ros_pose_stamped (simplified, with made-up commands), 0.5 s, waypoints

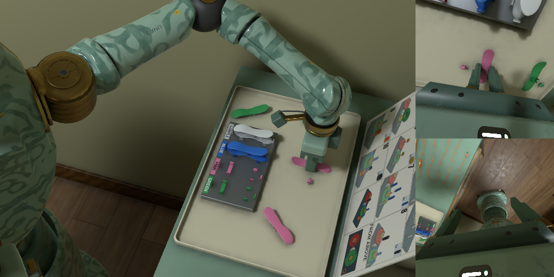R 449 17 277, 0 0 -100, 0 -100 0, 110. L 300 676 17, 1 -1 -100, -68 73 -1, 18. Base. Camera 881 111 1096, -54 29 -79, 48 88 0
right_pose: {position: {x: 0.4489, y: 0.0170, z: 0.2770}, orientation: {x: 1.000, y: 0.000, z: -0.001, w: 0.000}}
right_gripper: {position: 0.1100}
left_pose: {position: {x: 0.2996, y: 0.6760, z: 0.0173}, orientation: {x: -0.368, y: 0.930, z: -0.006, w: 0.004}}
left_gripper: {position: 0.0180}
base: {forward: 0.0000, left: 0.0000, turn_left: 0.000}

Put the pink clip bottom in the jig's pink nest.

left_pose: {position: {x: 0.2934, y: 0.6545, z: 0.0639}, orientation: {x: -0.368, y: 0.930, z: -0.008, w: -0.009}}
left_gripper: {position: 0.0151}
